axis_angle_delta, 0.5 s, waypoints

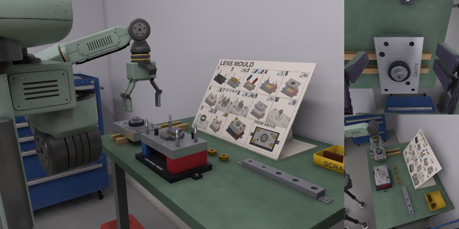R 538 221 984, -1 -1 -100, -100 6 1, 100. Base. Camera 76 -605 1188, 56 79 -24, 81 -58 -4

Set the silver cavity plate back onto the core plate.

position: 0.9 7.6 -4.6; rotation: 0.97 -0.25 0.05 0.6; gripper: 12.0
base: 0.0 0.0 0.0
